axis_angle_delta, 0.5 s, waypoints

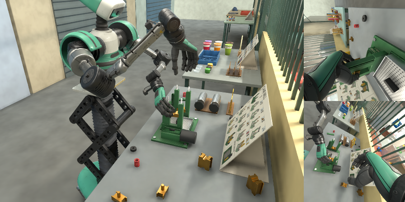R 504 -224 420, -1 0 -100, 34 94 0, 42, tips 15 18 124, 21 75 125, 4 76 126, -12 76 121, -28 78 109. L 433 -81 137, 78 0 -63, 6 99 8, 24, tips 14 -29 124, 21 -67 125, 5 -67 125, -12 -60 120, -28 -65 110. Base. Camera 708 -1060 706, -32 84 -44, 93 36 -1

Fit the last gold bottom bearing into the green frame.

right position: 0.0 0.1 0.0; rotation: -0.36 -0.82 0.44 0.4; gripper: 4.2; thumb: 0.0 0.0 0.0; index: 0.0 0.1 0.0; middle: 0.0 0.0 0.0; little: 0.0 0.0 0.0
left position: -0.4 -0.1 -3.8; rotation: 0.01 -1.00 0.00 15.7; gripper: 0.8; thumb: 0.3 -2.1 -0.7; index: 0.0 1.2 -0.3; middle: -0.1 0.5 -0.2; ring: 0.0 -0.1 0.1; little: 0.0 0.0 0.0
base: 0.0 0.0 -0.1
